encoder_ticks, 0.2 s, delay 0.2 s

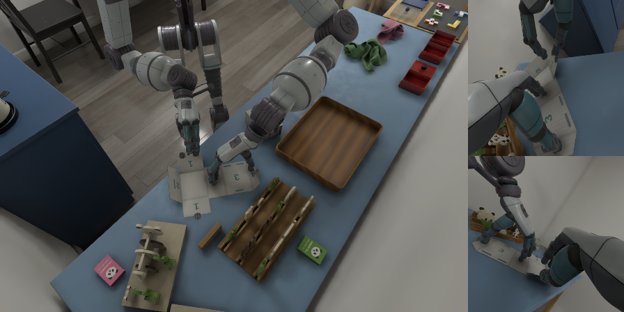R joints 2 14 -31 126 -46 -54 51, 539 -70 876, 59 -7 -81, 80 -8 59, 13, tips 20 41 153, 30 74 155, 6 75 155. L joints 59 40 -67 100 68 -47 -41, 640 42 821, 25 -1 -97, -8 100 -3, 115, tips 22 10 151, 29 -119 156, 6 -130 154. Torso joints 534. Base. Camera 1099 -62 1631, -54 13 -83, 23 97 0
2071,2210,1696,3485,1524,1436,2628,13,20,41,153,30,74,155,6,75,155,2718,2509,1285,3187,2827,1508,1576,115,22,10,151,29,-119,156,6,-130,154,534,0,0,2048

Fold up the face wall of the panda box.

2022,2205,1694,3478,1464,1473,2669,12,21,42,153,30,75,155,6,75,155,2719,2506,1281,3180,2828,1504,1568,111,24,8,152,33,-116,157,6,-131,154,533,0,0,2048
